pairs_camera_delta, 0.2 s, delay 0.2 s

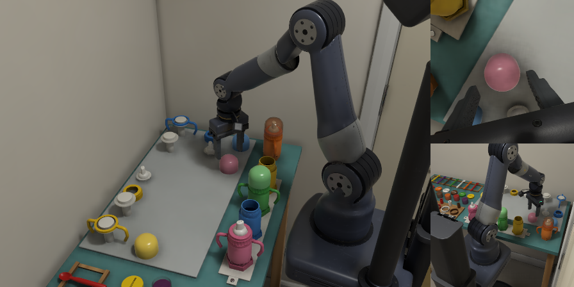R 42 22 1362, 1 81 58, -85 32 -42, 68. Base. Camera 883, -1 -82 -58

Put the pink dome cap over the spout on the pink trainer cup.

position x=+0 y=+33 z=+23 rotation rx=+0.0 ry=+0.0 rz=+0.0 | base forward=+0 left=+0 turn_left=+0.0
